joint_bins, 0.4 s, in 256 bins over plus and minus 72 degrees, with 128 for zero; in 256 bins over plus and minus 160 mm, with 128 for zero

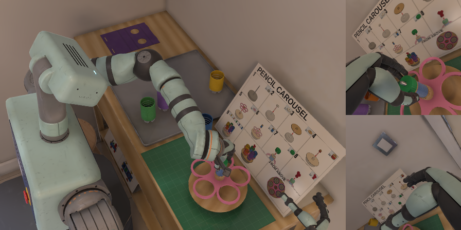R joints 10 79 28 97 -75 66 -131, 495 -404 367, 24 97 -6, 90 -25 -37, 81, tips 13 -10 103, 18 89 104, 3 90 105. L joints 118 7 -85 76 113 -116 156, 472 -148 180, 0 -1 -100, -92 -40 0, 38, tips 13 -14 105, 18 -65 106, 4 -64 105. Torso joints 210. Base. Camera 49 -641 1116, 30 58 -75, 89 -45 1

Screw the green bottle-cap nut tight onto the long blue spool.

128 128 128 128 128 128 128 255 128 128 128 128 128 128 128 128 128 129 127 127 126 131 126 130 118 128 127 128 128 130 128 128 129 128 128 128 128 128
